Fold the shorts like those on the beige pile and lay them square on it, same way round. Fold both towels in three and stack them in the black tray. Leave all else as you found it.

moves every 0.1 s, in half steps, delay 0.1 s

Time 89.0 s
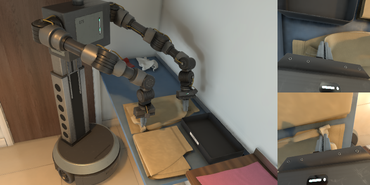C533 R516721501500600500406500465002e467615490 L584719537508594466402500479002e541633603

hold
R498502499502500501500 L500500500502500501500
R498504499503500503500 L500504500
R500508497507500503500 L501512498504500501500
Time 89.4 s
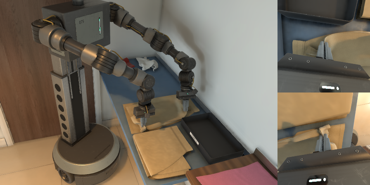C533 R516721501500600500406500465002e467615490 L584720537507594466402500479002e540633602

R500512497512500504500 L501518498506500499500e472496446
R500516497513500506500 L500522497507498501500e464498440
R500516497513500506500 L503516500e463504447
R501512498510500503500 L503508500504500501500
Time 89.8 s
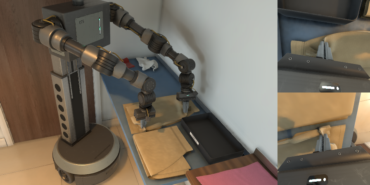C533 R516723500497600507406500465002e467618491 L585723537506595469402500479002e535633593

R501508498506500502500 L504504501503500500500
R499504502504500501500
hold
hold
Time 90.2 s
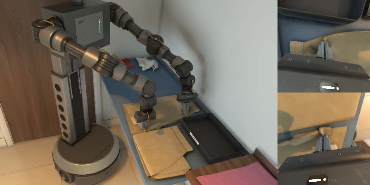C533 R517725500495599513406500465002e467621493 L585724537506596471402500479002e531633588

hold
hold
hold
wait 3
R497500497500500500506 L502500501500500500510
